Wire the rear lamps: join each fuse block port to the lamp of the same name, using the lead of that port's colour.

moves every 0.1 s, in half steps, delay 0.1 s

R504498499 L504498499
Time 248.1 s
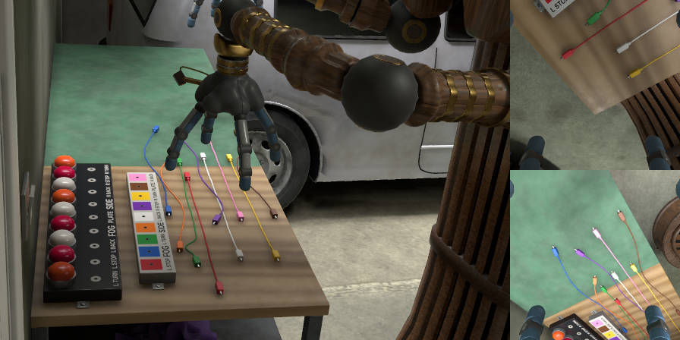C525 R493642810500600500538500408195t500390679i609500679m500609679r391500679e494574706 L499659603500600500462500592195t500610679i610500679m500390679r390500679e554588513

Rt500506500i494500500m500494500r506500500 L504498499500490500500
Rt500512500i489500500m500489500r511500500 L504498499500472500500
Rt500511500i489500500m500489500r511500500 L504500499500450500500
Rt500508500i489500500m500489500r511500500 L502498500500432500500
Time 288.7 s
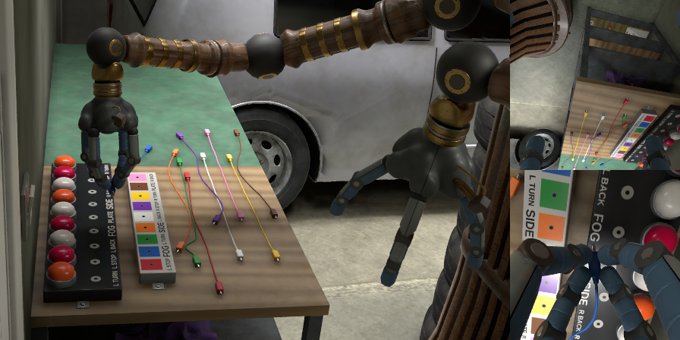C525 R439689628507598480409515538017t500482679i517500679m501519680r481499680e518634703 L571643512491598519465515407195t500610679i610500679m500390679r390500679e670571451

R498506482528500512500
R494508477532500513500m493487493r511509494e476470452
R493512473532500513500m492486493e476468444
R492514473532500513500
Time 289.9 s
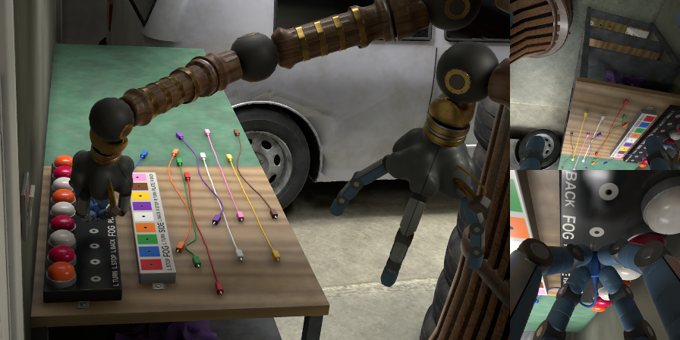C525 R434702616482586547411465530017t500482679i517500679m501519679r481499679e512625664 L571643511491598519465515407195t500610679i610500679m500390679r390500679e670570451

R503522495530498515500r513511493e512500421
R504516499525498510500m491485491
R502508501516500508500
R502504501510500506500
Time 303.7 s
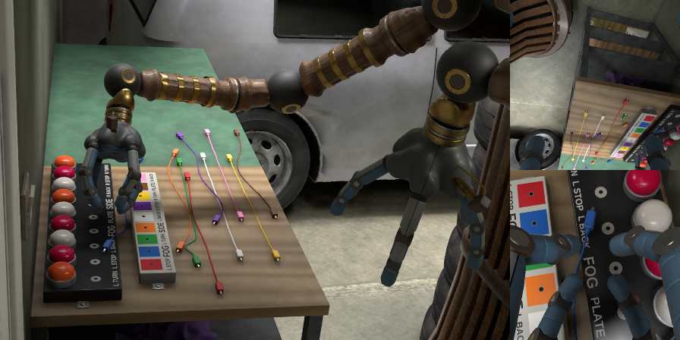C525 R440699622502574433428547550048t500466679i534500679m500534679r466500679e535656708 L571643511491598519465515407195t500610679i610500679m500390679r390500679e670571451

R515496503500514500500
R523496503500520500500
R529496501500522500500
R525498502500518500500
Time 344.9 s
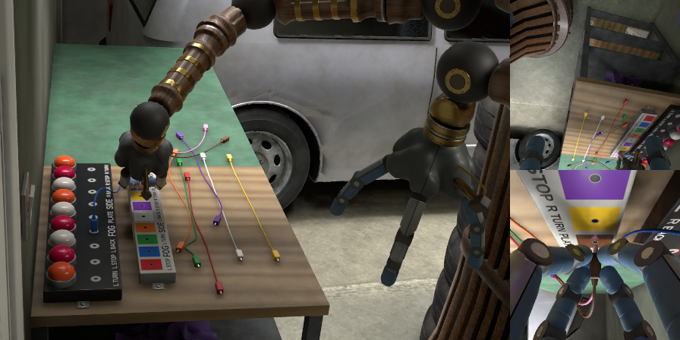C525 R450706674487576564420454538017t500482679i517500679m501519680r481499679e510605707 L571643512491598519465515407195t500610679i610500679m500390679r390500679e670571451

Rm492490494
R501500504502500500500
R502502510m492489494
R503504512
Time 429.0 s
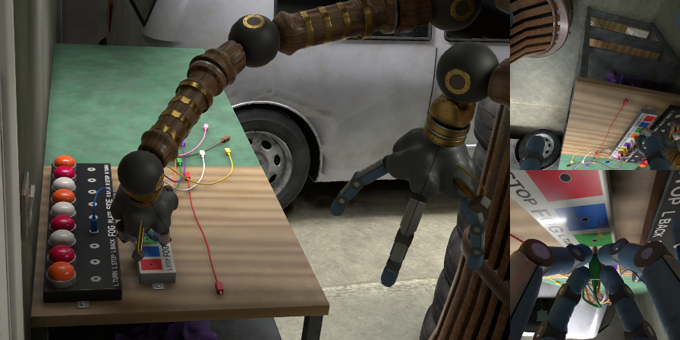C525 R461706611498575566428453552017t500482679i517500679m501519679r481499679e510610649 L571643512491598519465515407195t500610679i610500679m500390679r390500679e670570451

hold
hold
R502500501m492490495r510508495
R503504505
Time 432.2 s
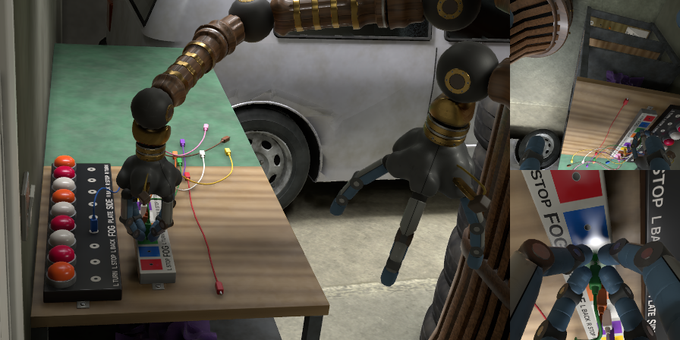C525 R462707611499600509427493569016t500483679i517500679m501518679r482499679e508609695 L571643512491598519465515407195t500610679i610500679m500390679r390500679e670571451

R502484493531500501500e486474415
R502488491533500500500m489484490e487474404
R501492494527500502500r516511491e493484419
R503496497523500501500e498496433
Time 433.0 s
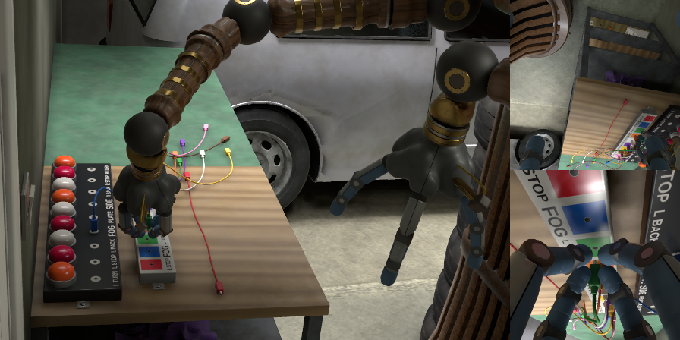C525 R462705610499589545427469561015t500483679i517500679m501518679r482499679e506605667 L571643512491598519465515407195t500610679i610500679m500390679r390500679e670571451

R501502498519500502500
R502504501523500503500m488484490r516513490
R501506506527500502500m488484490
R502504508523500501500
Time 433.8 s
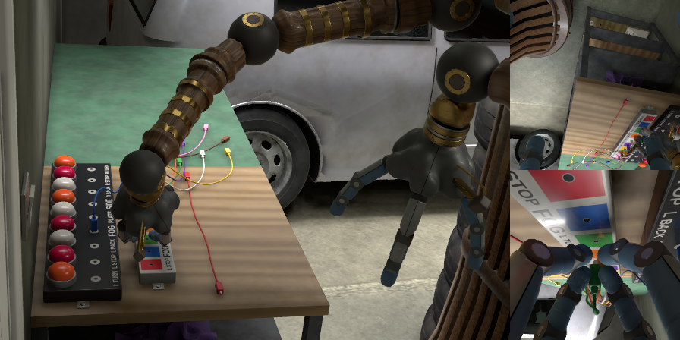C525 R462706611498576565428454552016t500483679i517500679m501518679r482499679e510609649 L571643512491598519465515407195t500610679i610500679m500390679r390500679e670571451

hold
hold
R500508500494498499500r516514490
R498516500489498498500m486484490
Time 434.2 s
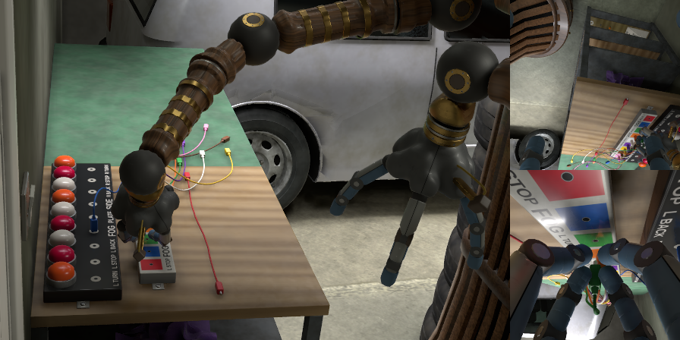C525 R462707611498577564428455552016t500483679i517500679m501518679r482499679e510610650 L571643511491598519465515407195t500610679i610500679m500390679r390500679e670571451

R499514506492500500500
R500508508
R502506508r517514490
R504506507m486483490
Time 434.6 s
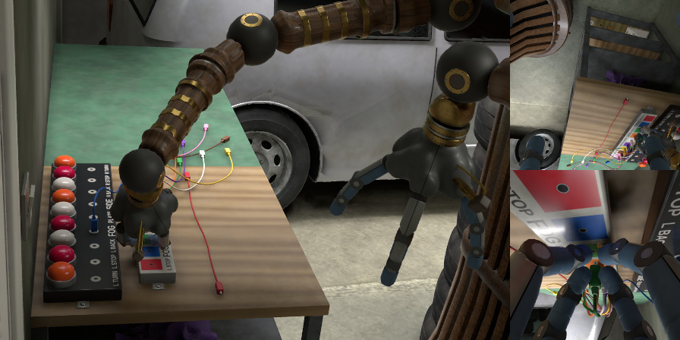C525 R461710612498579561427457553016t500483679i517500679m501519679r482500679e509611652 L571643512491598519465515407195t500610679i610500679m500390679r390500679e670571451

R503506505
R503504503498500500500m486483489e502500491
R502504501494500499500t500498501m486482489
R502504500490500500500t500497501i501499500r517514489
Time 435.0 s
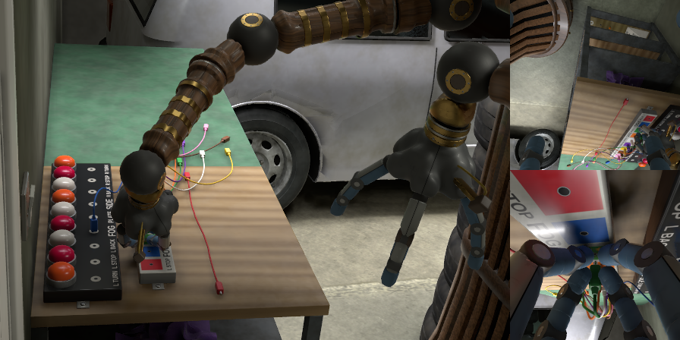C525 R461711612498580560427458554014t500485678i517501679m500519679r482500679e509610653 L571643511491598519465515407195t500610679i610500679m500390679r390500679e670570451

R501502498484500500500
R501502498477500499500t500495502
R502500501471500499500t500494503i503498501r518515489
R503498503467500498500t500493503m486482489
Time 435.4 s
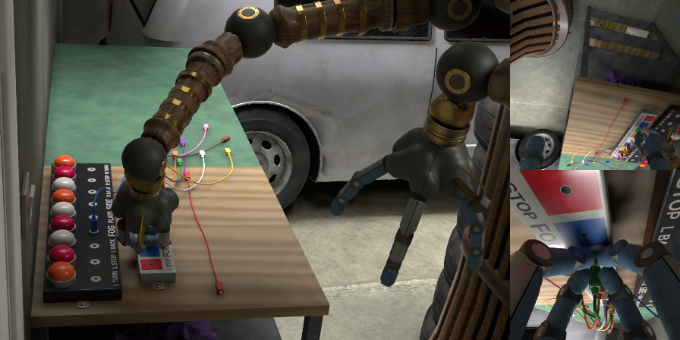C525 R461711611498588547427466560009t500485677i516501678m496514677r486504676e507609665 L571643512491598519465515407195t500610679i610500679m500390679r390500679e670571451

R501496506465500498500t500493503i503498501m496494497r505503498e493496584
R501496506465500498500t500493503i503498501m503502500r498497501
R502496508465500498500i501500501m504504502r496496502
R502494508467500498500t500496502i500501500m504504501r496496501
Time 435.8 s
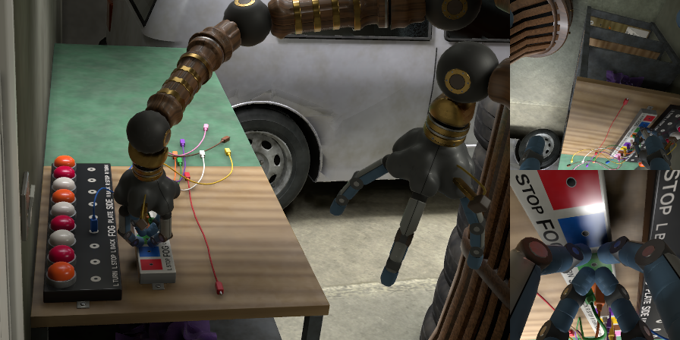C525 R461710611499597523427483566016t500480679i519499679m498516677r484502678e507609684 L571643512491598519465515407195t500610679i610500679m500390679r390500679e670571451

R502494508469500499500t500498502i499501500m502503502e509510570
R501494506475500500500t500503500r499499501
R501496506485500499500t500504499
Rt500504498m500499500
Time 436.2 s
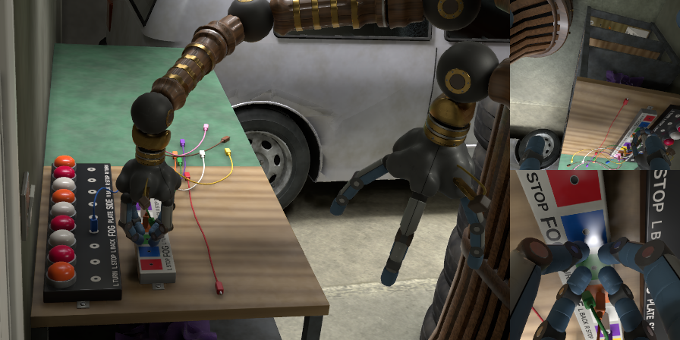C525 R462710611499600506427495568019t500480680i518500679m500519679r481500679e509610696 L571643512491598519465515407195t500610679i610500679m500390679r390500679e670571451

hold
hold
hold
hold
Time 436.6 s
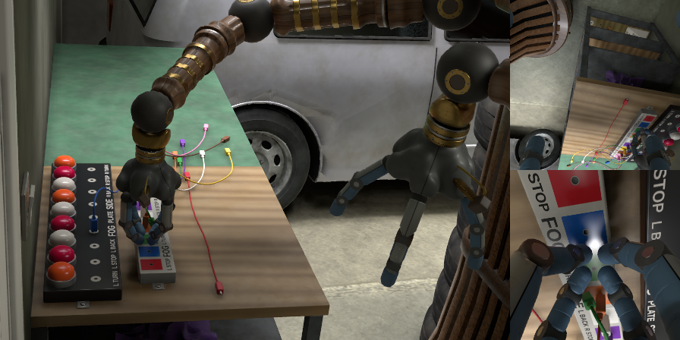C525 R461710611499600506427496568016t500482679i518500679m500518679r482500679e509610697 L571643511491598519465515407195t500610679i610500679m500390679r390500679e670571451

hold
R501498506
hold
hold
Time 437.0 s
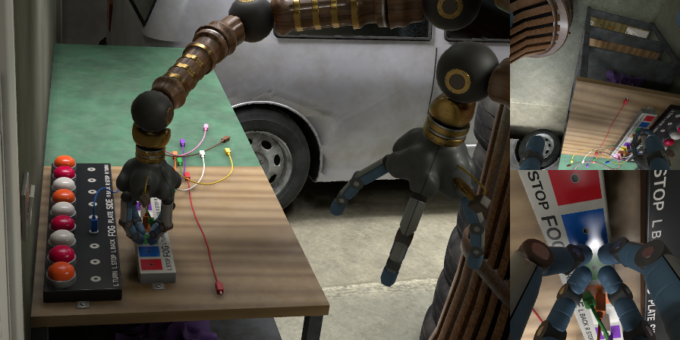C525 R461710612499600506427496568016t500482679i518500679m500518679r482500679e509610697 L571643512491598519465515407195t500610679i610500679m500390679r390500679e670570451

hold
R502496500t500495500i505500500m500505500r495500500
R503492497t500489500i511500500m500511500r490500500
R503488497t500485500i515500500m500515500r485500500
R502484500
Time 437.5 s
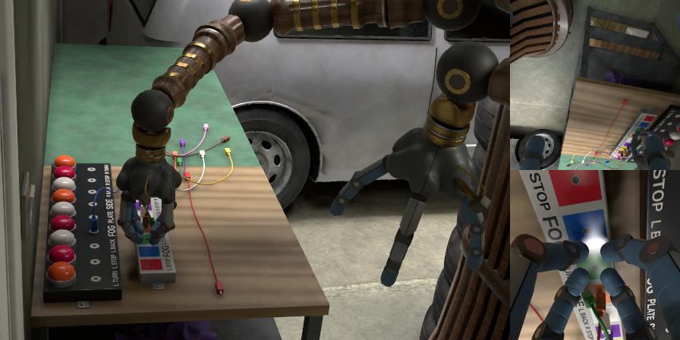C525 R462708611499600506427496568035t500472679i527500679m500527679r473500679e509610697 L571643511491598519465515407195t500610679i610500679m500390679r390500679e670570451

R502476500
R502468500
R503460503
R501456506e498474507
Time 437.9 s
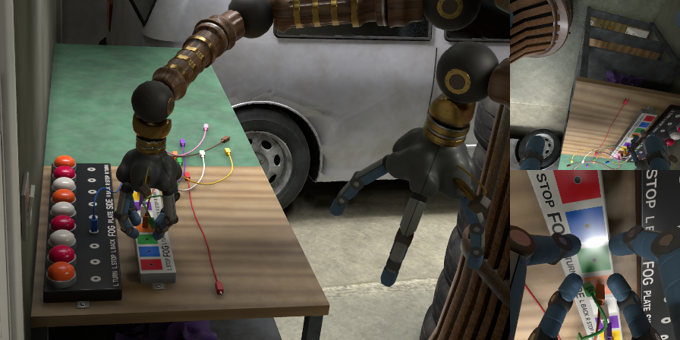C525 R462702610499600506427495568047t500466679i534500679m500533679r466500679e508607698 L571643511491598519465515407195t500610679i610500679m500390679r390500679e670570451

R500458508e498476507
R500466508e499484504
R501478506e497490497
R501488504
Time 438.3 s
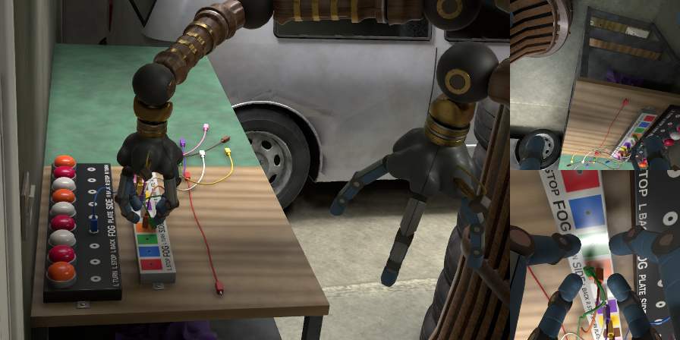C525 R461695612499600505427495568047t500466679i534500679m500533679r466500679e508602700 L571643512491598519465515407195t500610679i610500679m500390679r390500679e670570451

R502496501
hold
R502498501
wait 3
R501500506501500498500
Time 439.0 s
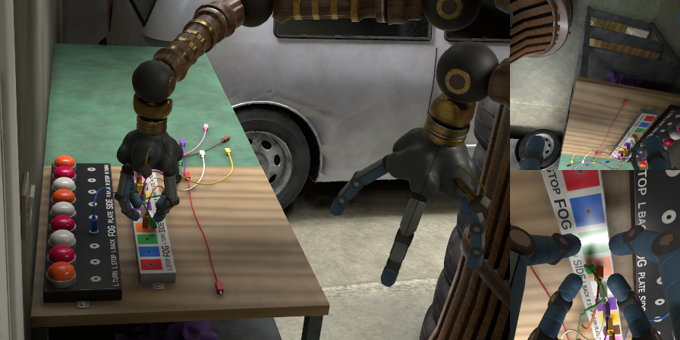C525 R462694611499600506427496568047t500466679i534500679m500533679r466500679e508602699 L571643512491598519465515407195t500610679i610500679m500390679r390500679e670571451

R500500510505496495500
R498504517510492489500
R499508523515490486500
R497512523517488484500
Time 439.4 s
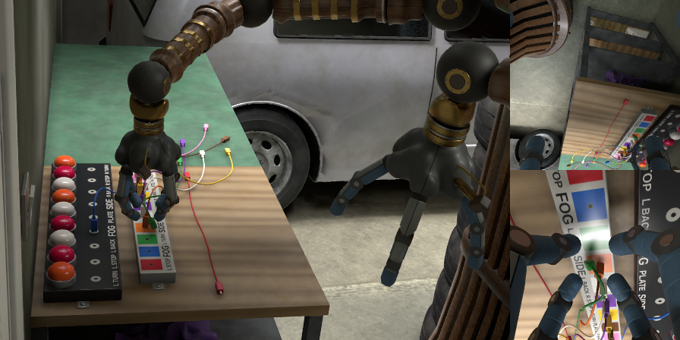C525 R461695614505599511424496565047t500466679i534500679m500533679r466500679e507602695 L571643512491598519465515407195t500610679i610500679m500390679r390500679e670571451

R499516521519488483500
R499518521519488483500
R500520518519488483500
R500520516517488486500
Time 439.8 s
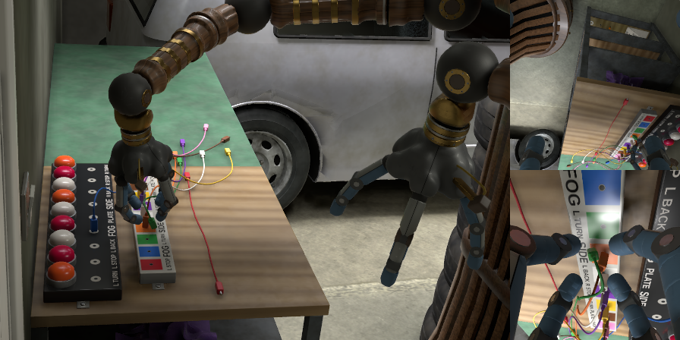C525 R461699619516596525418499557047t500466679i534500679m500533679r466500679e506604684 L571643511491598519465515407195t500610679i610500679m500390679r390500679e670571451

R501518512514490488500
R502512510510492491500
R504508507507494494500
R503504505
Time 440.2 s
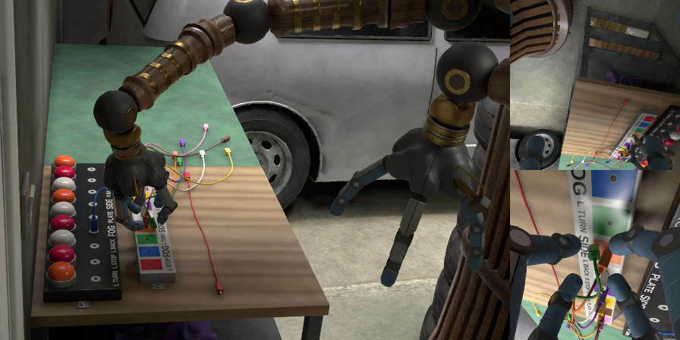C525 R461702621522591535414501551047t500466679i534500679m500533679r466500679e506607676 L571643511491598519465515407195t500610679i610500679m500390679r390500679e670570451

hold
R500498502
hold
hold
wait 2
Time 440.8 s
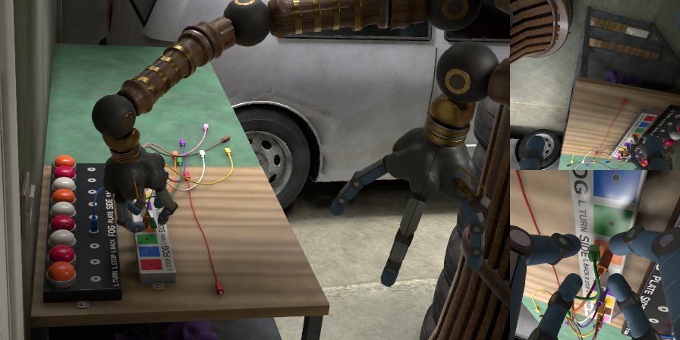C525 R461703621522591536414501551047t500466679i534500679m500533679r466500679e506607676 L571643511491598519465515407195t500610679i610500679m500390679r390500679e670571451

R502498501
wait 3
R500500502500500502500t500505500i495500500m500495500r505500500
R501502504e499496488
R503502503t500505500i494500500m500495500r506500500
Rt500505500i494500500m500494500r506500500
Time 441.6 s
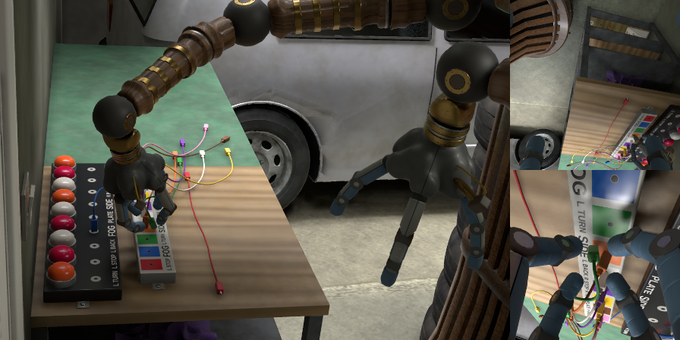C525 R461703621522591536414500551039t500471679i530500679m500530679r470500679e506606675 L571643511491598519465515407195t500610679i610500679m500390679r390500679e670570451

Rt500505500i494500500m500495500r506500500
R503500503t500505500i494500500m500494500r506500500
Rt500505500i494500500m500494500r506500500
Rt500505500i494500500m500494500r506500500
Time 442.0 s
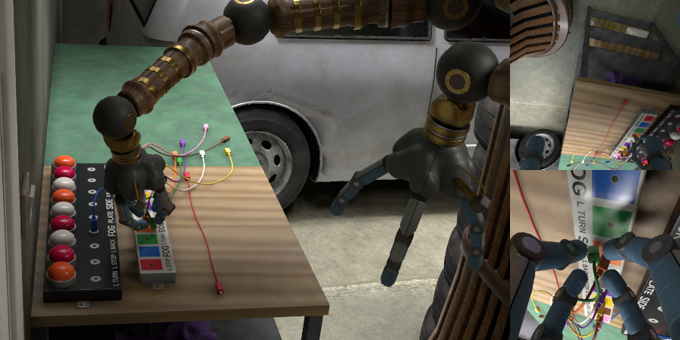C525 R461704621522591536414500551027t500477679i523500679m500524679r477500679e506606675 L571643512491598519465515407195t500610679i610500679m500390679r390500679e670570451

Rt500505500i494500500m500494500r506500500
R503500503t500505499i493500499m500494499r506500499
Rt500505499i493500499m500494499r507500499
Rt500505500i494500499m500494499r506500499
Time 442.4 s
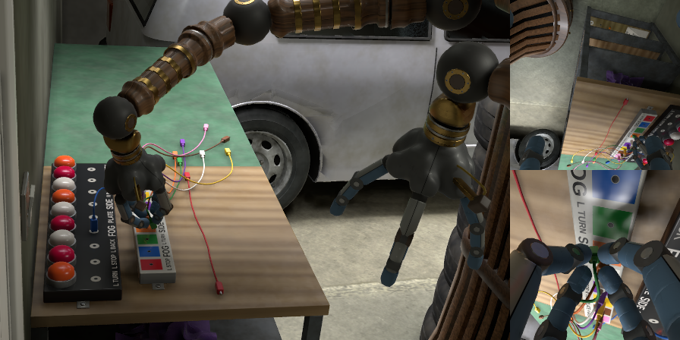C525 R461704621522591536414500551014t500483679i516500679m500517679r484500679e506606675 L571643511491598519465515407195t500610679i610500679m500390679r390500679e670570451

Ri495500500m500495500r505500500
R503500503t500504500i495500500m500495500r505500500
Rt500505500i494500500m500495500r505500500
Rt500506499i496501499m500493499r506500499
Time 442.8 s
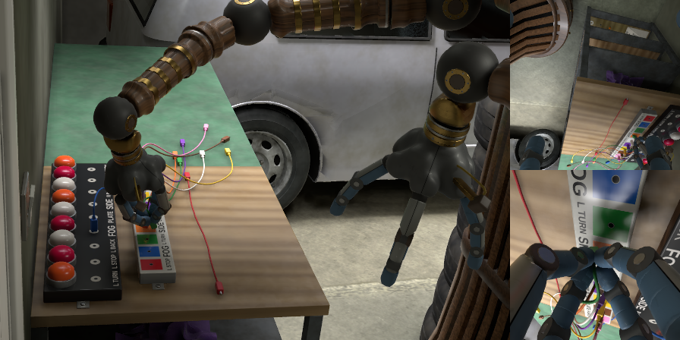C525 R461704621522591536414500551006t500487679i512499680m500512680r488499680e506606675 L571643511491598519465515407195t500610679i610500679m500390679r390500679e670570451

R501502504t500500499i498501499m500491501r504501500
Rm500490500r502500499
R503504503t500504498i493500496m500490496r506500496
Rt500510496i486500493m499487490r513501492
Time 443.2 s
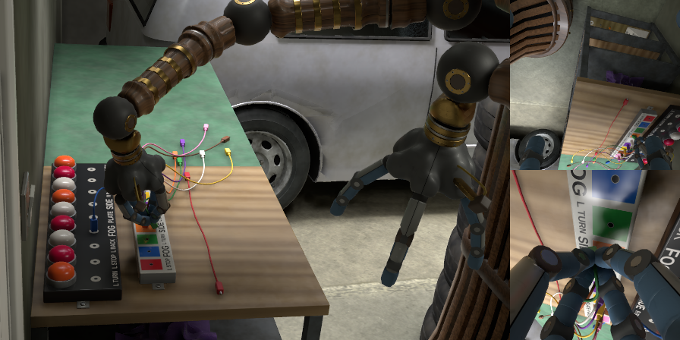C525 R461704621522591536414500551001t500487679i511500681m501508683r489499681e506606675 L571643511491598519465515407195t500610679i610500679m500390679r390500679e670570451

Rt500514493i480501488m499482485r520501488
Ri481499489m499481486
Rt500507496i487499493m499487491r513499493
Rt500506497i489499494m499488493r512499494
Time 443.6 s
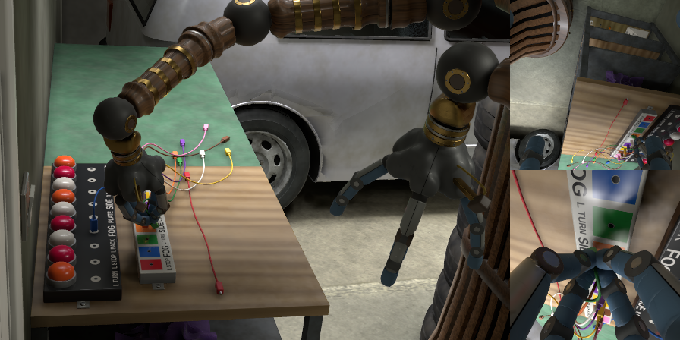C525 R461704621522591536414500551000t500490679i510501680m501510681r489500680e506606675 L571643512491598519465515407195t500610679i610500679m500390679r390500679e670570451

R503498503496500501500
R505496503495500503500
R504494501487500507500
R503490495482500510500
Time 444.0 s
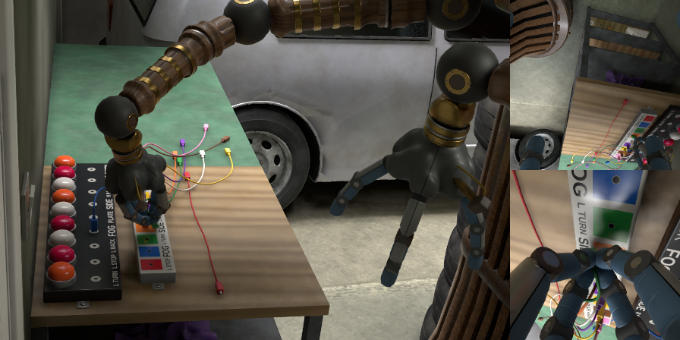C525 R462704621520592534414500551001t500489679i511501681m500510681r489500681e506606680 L571643511491598519465515407195t500610679i610500679m500390679r390500679e670570451

R503488495479500513500t500508496i487499493m500487492r513500492
R504488493477500514500t500507496i488499493m500488493r512500493
R504490493474500512500
R502492493474500512500i488499494
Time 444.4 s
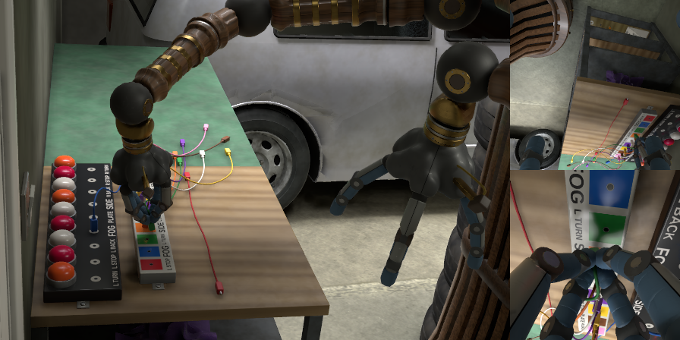C525 R462702619511598519414500550001t500489679i511501680m500511681r489500681e507605694 L571643512491598519465515407195t500610679i610500679m500390679r390500679e670571451

R503494495479500513500e511504553
R505496495480500511500
R503498495485500508500
R502498500491500504500
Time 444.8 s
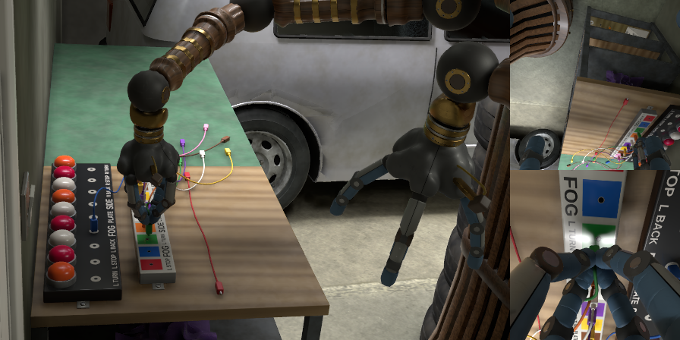C525 R462701617502600503414500550002t500489679i511500681m500511681r489500681e509606704 L571643512491598519465515407195t500610679i610500679m500390679r390500679e670571451

R502498500495500503500
hold
hold
hold
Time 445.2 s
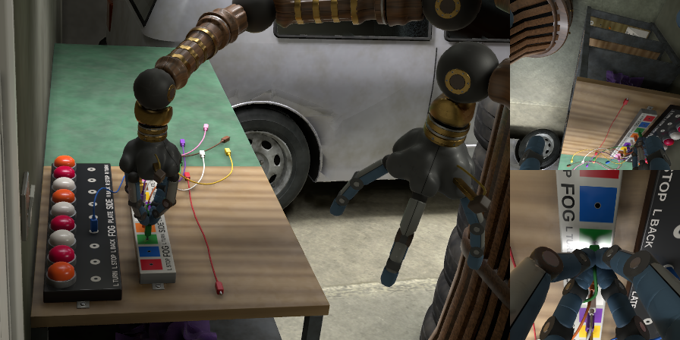C525 R462701616500600500414500550002t500489679i511500681m500511681r489500681e510607706 L571643511491598519465515407195t500610679i610500679m500390679r390500679e670571451

hold
R502498501
R502500500
R501500498
R502502500
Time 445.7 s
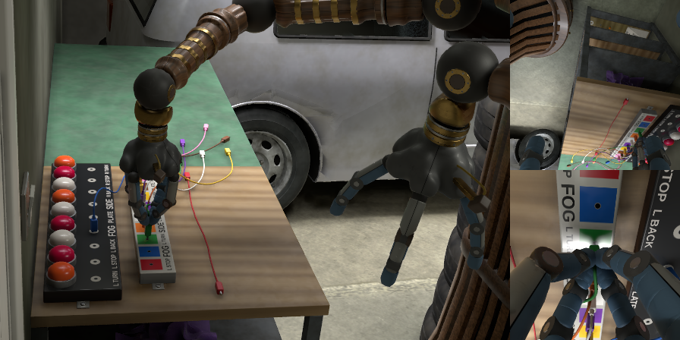C525 R462701616500600500414500550002t500489679i511500681m500511681r489500681e510607705 L571643512491598519465515407195t500610679i610500679m500390679r390500679e670571451

R500504502
R500504502
R501506504
R501508506
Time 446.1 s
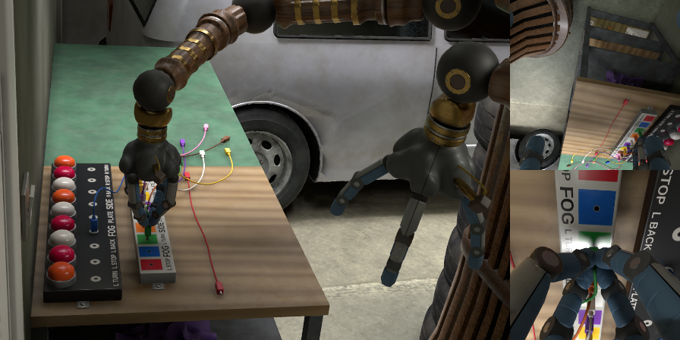C525 R462702615500600500414500550002t500489679i511500681m500511681r489500681e510607705 L571643511491598519465515407195t500610679i610500679m500390679r390500679e670571451

R502510508
R502510508
R502512508m500488494r512500494
R502512508t500508496i487499493m500487493r513500493
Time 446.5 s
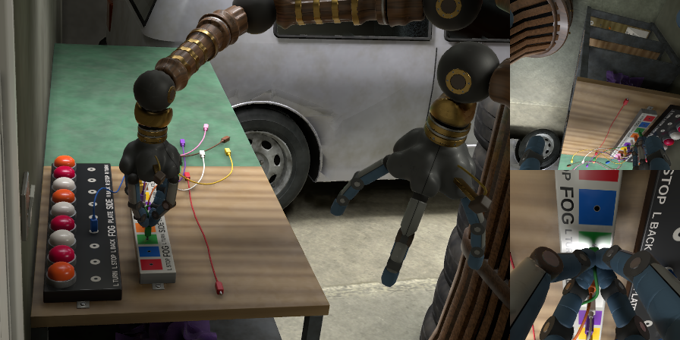C525 R462702615500600500414500550001t500489679i510501680m500509680r490500680e510608705 L571643511491598519465515407195t500610679i610500679m500390679r390500679e670571451

Rt500509496i486499492m500486492r514500492e499502496
Rt500510495i485499491m500485491r515500491
Ri483499490m500483490r516500490
Rt500511494i482499490r518500490
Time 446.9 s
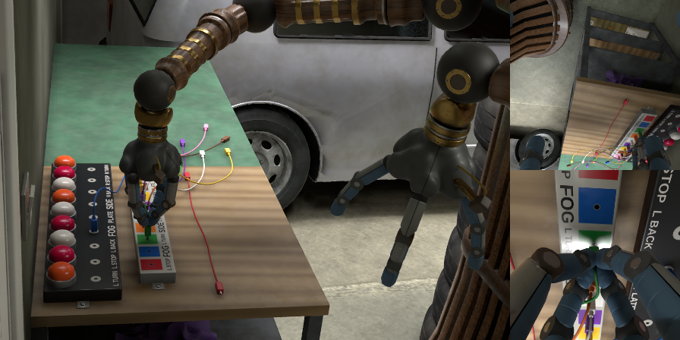C525 R462702616499600500414500550000t500490679i511501680m500510680r490500680e510607705 L571643511491598519465515407195t500610679i610500679m500390679r390500679e670571451

Ri481499489m500481489r519500489
R503506505t500512493i480499488m500480488r520500488
R503500505t500513493i479499487m500479487r521500487
R503496503t500514492i478499486m500478486r521500486
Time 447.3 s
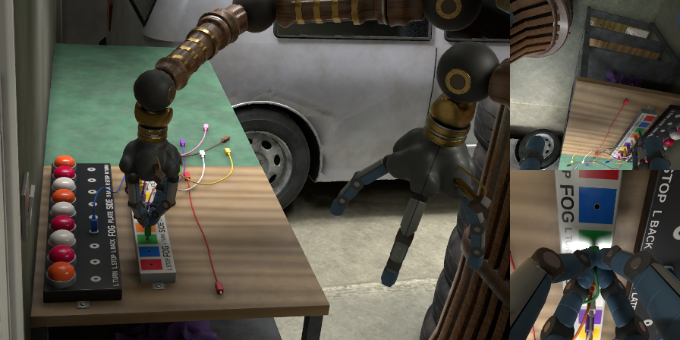C525 R462702616500600500414500550000t500490679i510501680m500509680r490500680e510607706 L571643512491598519465515407195t500610679i610500679m500390679r390500679e670571451

R502492501t500511494i481499489m500481489r518500489
R502492500t500507496i487499493m500487493r511499493
R501492498t500506497i489499494m500488494r510499495
Rr510499494
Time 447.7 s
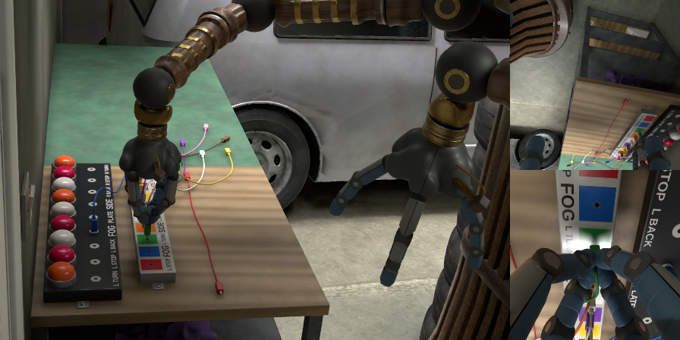C525 R461700616500600500414500550001t500490679i511501681m500510681r491501680e510606705 L571643512491598519465515407195t500610679i610500679m500390679r390500679e670571451

R502498501
Rt500507496
Rm500488493
R502500501
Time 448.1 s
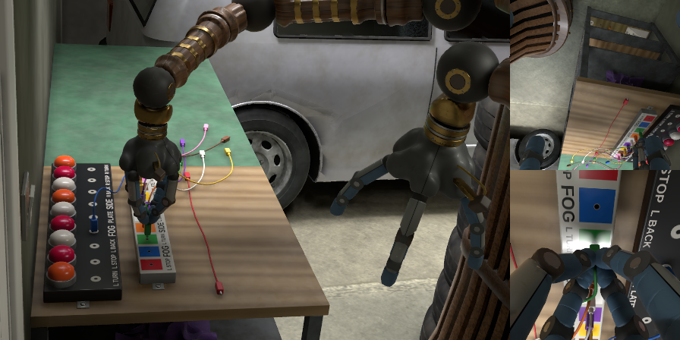C525 R462700615500600500414500550001t500490680i511501681m500510681r490499680e510606705 L571643512491598519465515407195t500610679i610500679m500390679r390500679e670571451

hold
hold
hold
R500500502
R500502502
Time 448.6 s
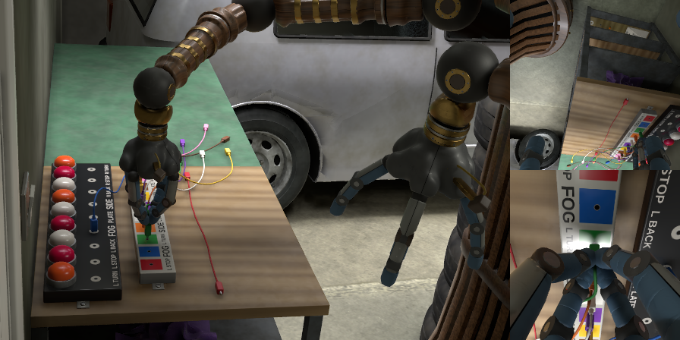C525 R462700615500600500414500550001t500489680i511500681m500510681r490500680e510606705 L571643511491598519465515407195t500610679i610500679m500390679r390500679e670571451

R502504501
R502506501
R500506502
R501504504
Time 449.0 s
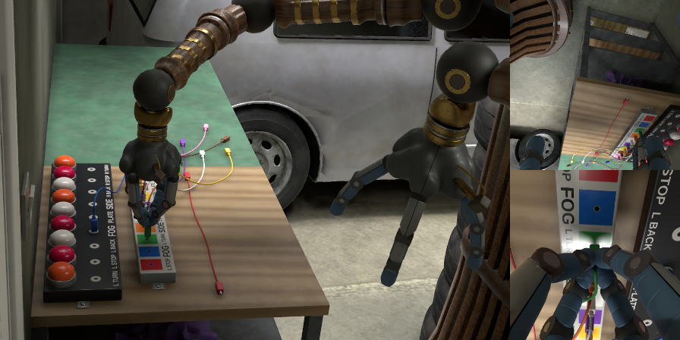C525 R462702615500600500414500550000t500490680i511501681m500509681r490500680e510607705 L571643512491598519465515407195t500610679i610500679m500390679r390500679e670571451

R501506506
R502506508
R502508508
R502508508
